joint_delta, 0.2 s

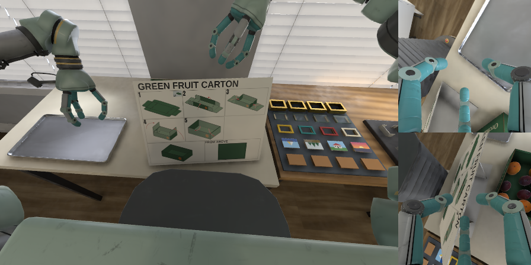R joints 113 20 -98 64 -72 114 -161, 503 -28 321, -36 48 -80, 90 -4 -43, 43, tips 0 -30 146, 26 15 147, -25 15 147. L joints 109 58 -110 88 -122 143 35, 404 403 158, -47 0 -88, 44 87 -24, 63, tips 0 40 146, 34 -20 147, -34 -20 146. Torso joints 258. Base. Head 4 53. Camera 100 7 524, 59 4 -81, 7 -100 0

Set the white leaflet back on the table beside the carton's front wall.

R525518507523487486505501t500500500i501501500m500500500 L499499499497500499498501t500500500i500500500m500500500 B500500500 E501500
